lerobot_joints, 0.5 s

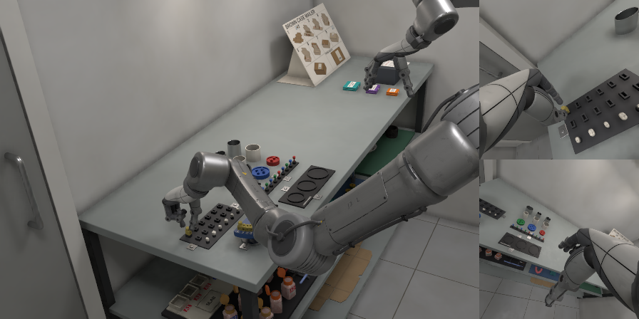R joints 56 77 -45 129 -119 80 -115, 515 -249 308, 0 0 -100, 100 0 0, 104, tips 9 -10 133, 25 112 135, 7 113 135, -11 113 131. L joints 38 23 -28 68 12 -63 43, 784 280 45, 0 0 -100, -98 -21 0, 6, tips 16 -35 134, 17 -66 136, 7 -47 81, -11 -43 72. Torso joints 861. Base. Camera -137 938 843, 64 -60 -48, -72 -69 -8
{"right_j1.pos": 56.4, "right_j2.pos": 77.4, "right_j3.pos": -44.8, "right_j4.pos": 129.0, "right_j5.pos": -118.7, "right_j6.pos": 79.8, "right_j7.pos": -115.2, "right_grip.pos": 100, "right_thumb_x.pos": 8.8, "right_thumb_y.pos": -10.0, "right_thumb_z.pos": 133.1, "right_index_x.pos": 24.9, "right_index_y.pos": 112.2, "right_index_z.pos": 134.9, "right_middle_x.pos": 6.5, "right_middle_y.pos": 112.7, "right_middle_z.pos": 135.3, "right_ring_x.pos": -11.4, "right_ring_y.pos": 113.1, "right_ring_z.pos": 131.3, "left_j1.pos": 37.5, "left_j2.pos": 22.7, "left_j3.pos": -28.0, "left_j4.pos": 67.6, "left_j5.pos": 12.5, "left_j6.pos": -63.1, "left_j7.pos": 43.2, "left_grip.pos": 6, "left_thumb_x.pos": 15.9, "left_thumb_y.pos": -34.5, "left_thumb_z.pos": 134.2, "left_index_x.pos": 17.2, "left_index_y.pos": -66.2, "left_index_z.pos": 135.5, "left_middle_x.pos": 6.8, "left_middle_y.pos": -47.1, "left_middle_z.pos": 80.5, "left_ring_x.pos": -10.6, "left_ring_y.pos": -43.4, "left_ring_z.pos": 71.5, "t1.pos": 861.5, "forward.pos": 0.0, "left.pos": 0.0, "turn_left.pos": 0.0}

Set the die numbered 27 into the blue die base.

{"right_j1.pos": 56.4, "right_j2.pos": 77.4, "right_j3.pos": -44.8, "right_j4.pos": 129.0, "right_j5.pos": -118.7, "right_j6.pos": 79.8, "right_j7.pos": -115.2, "right_grip.pos": 100, "right_thumb_x.pos": 8.8, "right_thumb_y.pos": -9.9, "right_thumb_z.pos": 133.1, "right_index_x.pos": 24.9, "right_index_y.pos": 112.2, "right_index_z.pos": 134.9, "right_middle_x.pos": 6.5, "right_middle_y.pos": 112.7, "right_middle_z.pos": 135.4, "right_ring_x.pos": -11.4, "right_ring_y.pos": 113.0, "right_ring_z.pos": 131.4, "left_j1.pos": 37.5, "left_j2.pos": 22.3, "left_j3.pos": -28.3, "left_j4.pos": 65.9, "left_j5.pos": 12.2, "left_j6.pos": -61.6, "left_j7.pos": 43.3, "left_grip.pos": 6, "left_thumb_x.pos": 16.0, "left_thumb_y.pos": -34.3, "left_thumb_z.pos": 134.2, "left_index_x.pos": 16.8, "left_index_y.pos": -65.7, "left_index_z.pos": 135.2, "left_middle_x.pos": 6.9, "left_middle_y.pos": -47.2, "left_middle_z.pos": 81.0, "left_ring_x.pos": -10.6, "left_ring_y.pos": -43.4, "left_ring_z.pos": 72.2, "t1.pos": 861.5, "forward.pos": 0.0, "left.pos": 0.1, "turn_left.pos": 0.0}
